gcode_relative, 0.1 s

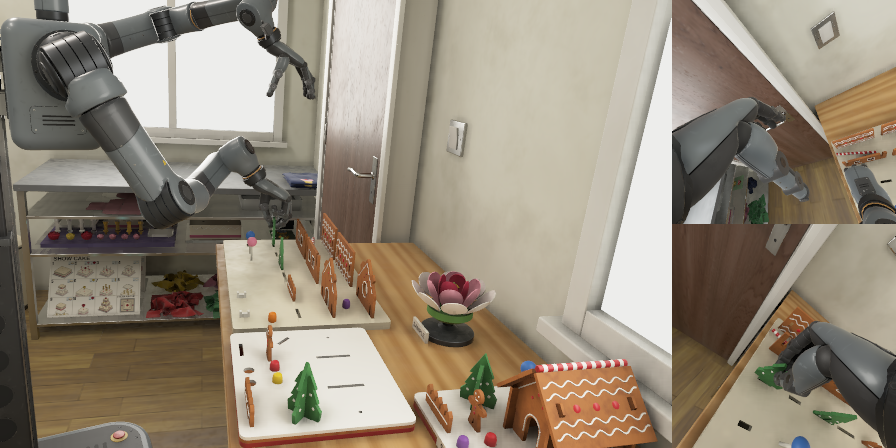R 558 -8 81, 0 1 -100, 97 -25 0, 1, tips 17 37 123, 24 55 124, 6 54 124, -13 40 64. L 606 36 428, 0 0 -100, -100 0 0, 96, tips 17 13 122, 29 -106 123, 6 -107 125, -18 -107 121. Base. Camera 28 -1312 513, 46 84 -29, 88 -46 8

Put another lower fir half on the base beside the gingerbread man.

T1 G91 G1 X1.4 Y-2.4 Z14.0 A0.0 B-0.1 C-0.5 S0.0
T1 M100 (ring) 0.0 0.0 -0.9
